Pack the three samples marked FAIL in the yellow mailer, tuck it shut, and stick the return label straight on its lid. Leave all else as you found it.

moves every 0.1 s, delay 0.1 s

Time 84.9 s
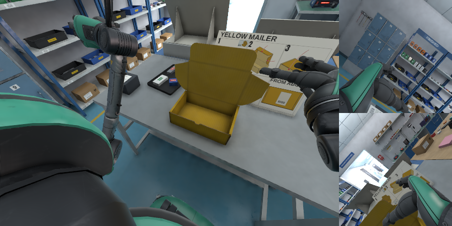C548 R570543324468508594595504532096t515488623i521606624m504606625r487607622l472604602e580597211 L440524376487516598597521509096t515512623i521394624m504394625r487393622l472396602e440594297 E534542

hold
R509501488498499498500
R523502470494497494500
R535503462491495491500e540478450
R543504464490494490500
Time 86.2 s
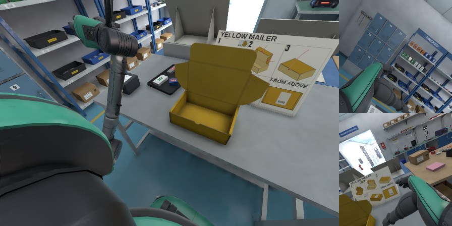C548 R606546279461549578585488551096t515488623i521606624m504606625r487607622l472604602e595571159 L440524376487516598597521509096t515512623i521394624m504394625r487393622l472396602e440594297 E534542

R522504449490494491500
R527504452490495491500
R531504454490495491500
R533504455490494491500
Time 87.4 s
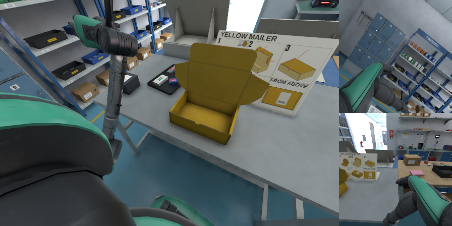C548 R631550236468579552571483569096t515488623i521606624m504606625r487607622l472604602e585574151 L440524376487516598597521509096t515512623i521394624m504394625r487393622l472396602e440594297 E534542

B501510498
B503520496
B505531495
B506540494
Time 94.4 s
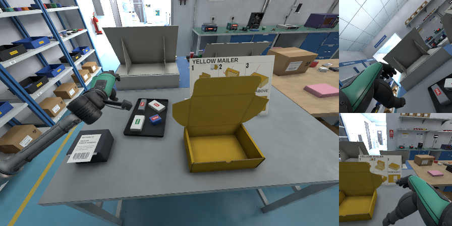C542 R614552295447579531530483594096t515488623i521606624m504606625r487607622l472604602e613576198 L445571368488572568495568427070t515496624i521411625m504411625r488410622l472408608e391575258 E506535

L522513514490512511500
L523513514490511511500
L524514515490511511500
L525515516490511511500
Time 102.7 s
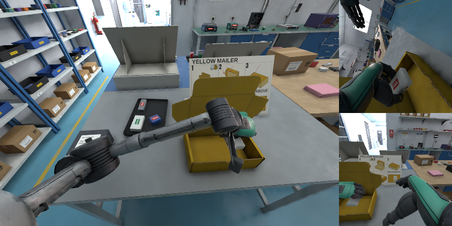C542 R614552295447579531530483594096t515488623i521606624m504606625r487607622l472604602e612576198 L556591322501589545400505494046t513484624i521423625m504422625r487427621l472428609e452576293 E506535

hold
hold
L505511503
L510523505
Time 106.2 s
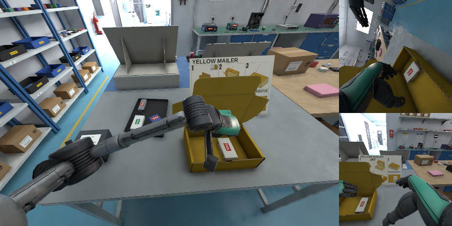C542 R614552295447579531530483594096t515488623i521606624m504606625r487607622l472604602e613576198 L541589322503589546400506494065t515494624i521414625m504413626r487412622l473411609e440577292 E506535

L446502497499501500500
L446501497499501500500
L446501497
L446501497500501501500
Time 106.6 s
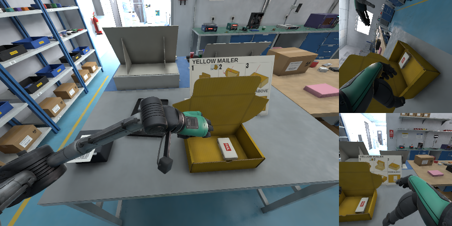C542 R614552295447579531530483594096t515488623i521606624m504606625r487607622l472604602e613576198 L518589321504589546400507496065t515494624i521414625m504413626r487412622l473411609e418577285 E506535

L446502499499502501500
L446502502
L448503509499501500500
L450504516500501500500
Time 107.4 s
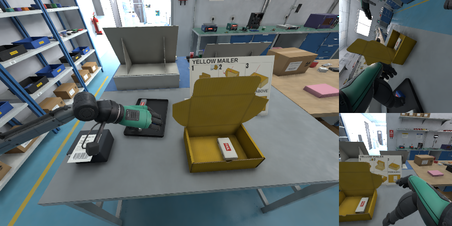C542 R614552295447579531530483594096t515488623i521606624m504606625r487607622l472604602e613576198 L477591333506589545400507500065t515494624i521414625m504413626r487412622l473411609e384558263 E506535

L481506550
L485506551
L487505551500501501500e521509526
L487505551e523506527
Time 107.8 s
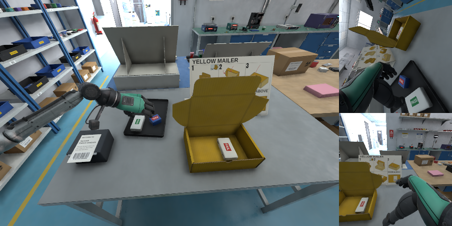C542 R614552295447579531530483594096t515488623i521606624m504606625r487607622l472604602e613576198 L469594354508589545400507502065t515494624i521414625m504413626r487412622l473411609e390562269 E506535

L487506551501501500500e526505527
L487506552
L487505552
L487505552501501501500
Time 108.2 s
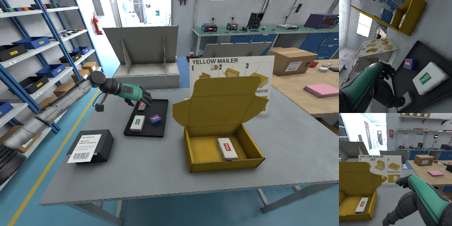C542 R614552295447579531530483594096t515488623i521606624m504606625r487607622l472604602e613576198 L463597377509589544400508504065t515494624i521414625m504413626r487412622l473411609e401565282 E506535

L490504540
L495502519
hold
hold
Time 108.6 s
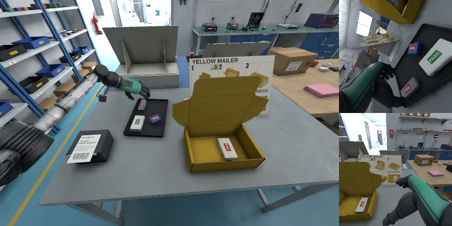C542 R614552295447579531530483594096t515488623i521606624m504606625r487607622l472604602e612576198 L459598389509589544400507505065t515494624i521414625m504413626r487412622l473411609e413562292 E506535

hold
hold
L502509506500499500500t500497500i500503500m500503500r500503500l500501500
L503517512t500495500i500505500m500505500r500505500l500507500
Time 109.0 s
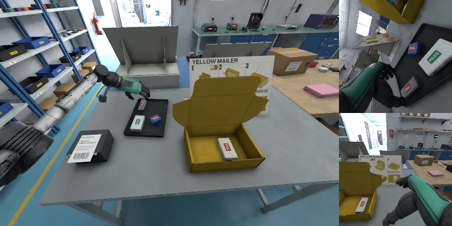C542 R614552295447579531530483594096t515488623i521606624m504606625r487607622l472604602e613576198 L459599390508589545400507505065t515494624i521414625m504413626r487412622l473411609e413562292 E506535

L504521514500499500500i500505500m500505500r500505500
L503520513500499500500t500495500i500505500m500505500r500505500
L502519508500499500500t500496500i500504500m500505500r500505500l500502500
L501516505t500496500
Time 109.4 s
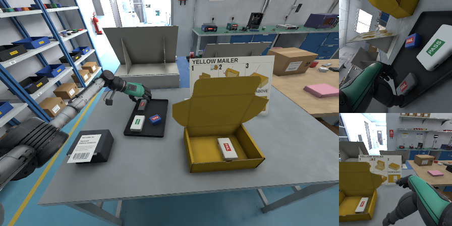C542 R614552295447579531530483594096t515488623i521606624m504606625r487607622l472604602e613576198 L461608395508589544400507504053t515488624i521420625m504420626r487419622l473418609e421562295 E506535

L500515502t500497500i500502500
L500513500t501490499i500506499m500503499
L500508500t500499500i500501500m500500499
Li500499500m500499500
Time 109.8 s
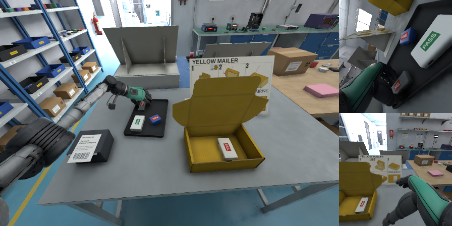C542 R614552295447579531530483594096t515488623i521606624m504606625r487607622l472604602e613576198 L461614396508589545400507503042t515481624i521425625m504424625r487422622l473419609e424563297 E506535

L500500500
Lt500503500
Lt500498500i500503500m500503500r500503500l500502500
Lt500495500i500505500m500505500r500505500l500504500
Lm500505500r500505500
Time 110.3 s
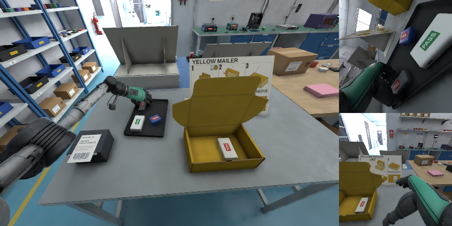C542 R614552295447579531530483594096t515488623i521606624m504606625r487607622l472604602e613576198 L461614396508589545400507503045t514483624i521423625m504423625r487422622l473419609e425563297 E506535

Lt501496500i500505500m500505500r500505500l500504500
Lt501496500i500504500m500505500r500505500l500504500
Lt501496500i500505500m500505500r500505500l500504500
Lt501496500i500505500m500505500r500505500l500504500
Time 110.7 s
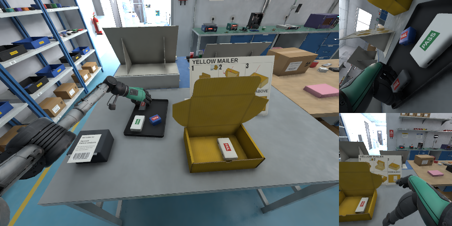C542 R614552295447579531530483594096t515488623i521606624m504606625r487607622l472604602e613576198 L461614396508589545400507503034t514479624i521430625m504430625r487429622l473425609e425563297 E506535

Lt500501500i500502500m501500500r500505500l500504500
Lt501490498i500503499m500502499r500504500l500507500
Lt502480495i500508498m500505498
Lt503473492i500512496m500507497
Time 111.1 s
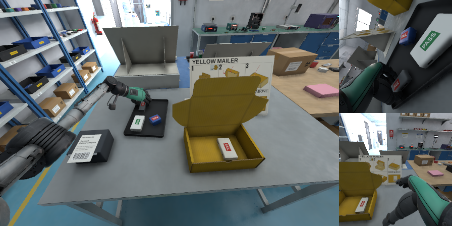C542 R614552295447579531530483594096t515488623i521606624m504606625r487607622l472604602e613576198 L461614396508589545400507503032t515478624i521432625m504431626r487435622l473431609e425563297 E506535

Lm500508497
Lt502479494r500502500l500502500
Lt501484496i500511498m500508498
hold
L500498500m501507498
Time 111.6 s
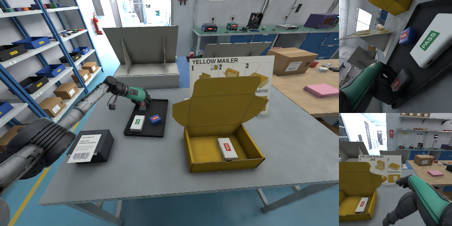C542 R614552295447579531530483594096t515488623i521606624m504606625r487607622l472604602e613576198 L461614396508589545400507503029t515475624i521432625m503431625r487438622l473436609e425563297 E506535

L500491499
L500480497
L501466492
L501456485e472494491
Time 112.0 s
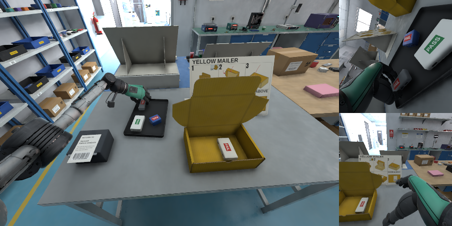C542 R614552295447579531530483594096t515488623i521606624m504606625r487607622l472604602e613576198 L461608395508589545400507503029t515475624i522432626m504431626r487438622l473436609e423563296 E506535

L505461472500499500500t501482496i499511497e464498483
L509474460t502479494i499512496m500508497e462503476
L511486452t502477493i499514496m500509497
L513494447499500499500t502475492
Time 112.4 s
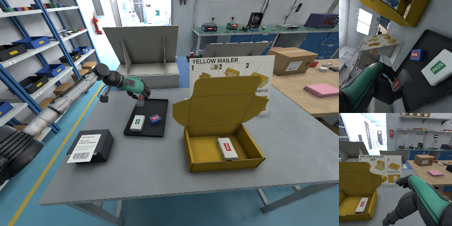C542 R614552295447579531530483594096t515488623i521606624m504606625r487607622l472604602e613576198 L464593382507589546400506502029t515475624i521432625m504431625r487438622l473436609e409562289 E506535

L514498446499499499500
L513499447
L513499447
L513498447499499499500
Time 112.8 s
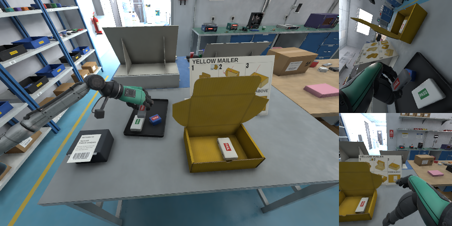C542 R614552295447579531530483594096t515488623i521606624m504606625r487607622l472604602e613576198 L469592360506589546400507501028t515475624i521432625m504431626r487438622l473436609e395563276 E506535

L514498448
L514498448
L517498449499500500500e485486483
L520498451499499500500
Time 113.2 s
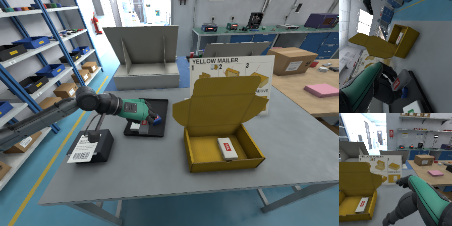C542 R614552295447579531530483594096t515488623i521606624m504606625r487607622l472604602e613576198 L476591337506589546400507499028t515475624i521432625m504431626r487438622l473436609e386559265 E506535

L526498454
L532498459499499500500
L541498470
L547499481500499500500
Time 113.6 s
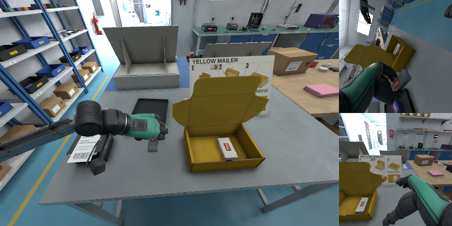C542 R614552295447579531530483594096t515488623i521606624m504606625r487607622l472604602e613576198 L488590319505589545400507497028t515475624i521432626m504431626r487438622l473436609e385559263 E506535

L551499490t501480494i499513496
L553499497500499500500t501483496i499512497m500508498
L553500501t501480494i500513496m500508497
L553500504500499499500t502477493i500514496m500509497
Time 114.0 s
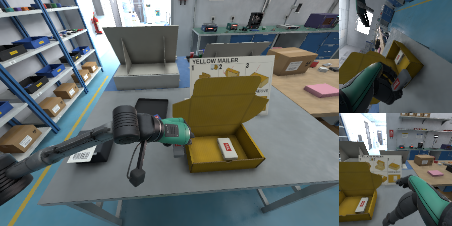C542 R614552295447579531530483594096t515488623i521606624m504606625r487607622l472604602e613576198 L510590316504589545400507496029t515475624i520432625m504431626r487438622l473436609e403573277 E506535

L553500507t502475493
L552501510
L552501511500499500500
L548501511
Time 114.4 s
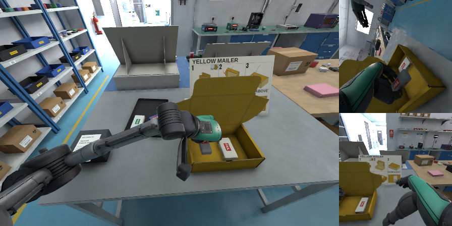C542 R614552295447579531530483594096t515488623i521606624m504606625r487607622l472604602e613576198 L533591319504589545400507495028t515475624i521432625m504432625r487438622l473436609e426579288 E506535

L530500507
L510500502501500499500
hold
Lt500483495i500511497m501507498
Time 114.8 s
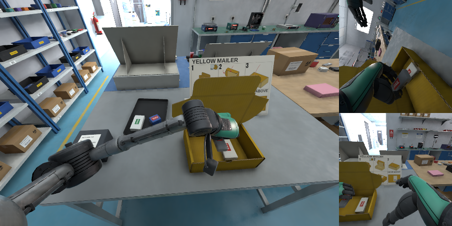C542 R614552295447579531530483594096t515488623i521606624m504606625r487607622l472604602e612576198 L544591321503589545400507494028t515475624i521432625m504432625r487438622l473436609e440578291 E506535

Li500510497
L500500501
L500500502
hold
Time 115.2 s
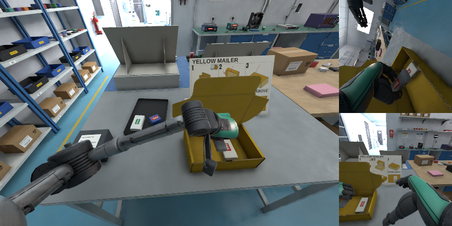C542 R614552295447579531530483594096t515488623i521606624m504606625r487607622l472604602e613576198 L543591321504589545400507494029t515476624i521432625m504431626r487438622l473436609e439579291 E506535

hold
hold
L499513506
L498526511
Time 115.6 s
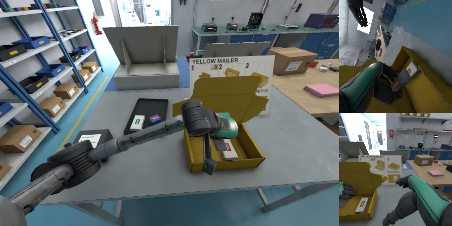C542 R614552295447579531530483594096t515488623i521606624m504606625r487607622l472604602e613576198 L543592322504589545400507494029t514476624i521432625m504431626r487438622l473436609e439579291 E506535

L498535509500499500500t502481495i499510497
L499536503t502483496i499510498
L500533500
L500526500
